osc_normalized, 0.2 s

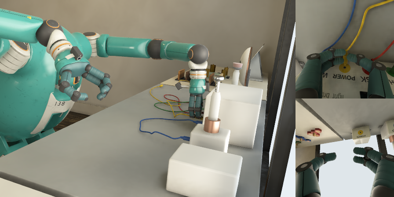R 509 -381 1003, 78 -25 -57, 31 95 1, 37, tips 0 -28 129, 12 27 130, -12 27 130. L 667 79 857, 11 -7 -99, 0 100 -7, 3, tips 0 13 131, 12 -6 132, -12 -9 133. Base. Camera 872 -971 1189, -35 90 -25, 92 38 8

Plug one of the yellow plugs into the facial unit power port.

[0.000, 0.000, 0.000, 0.000, 0.000, 0.000, 0.42, 0.000, 0.000, 0.000, 0.000, 0.000, 0.000, 0.000, 0.000, 0.000, 0.068, -0.001, -0.003, 0.000, 0.002, -0.013, 1.00, 0.000, -0.007, -0.006, 0.000, 0.007, -0.006, 0.000, 0.006, 0.000, 0.000, 0.000, 0.000]
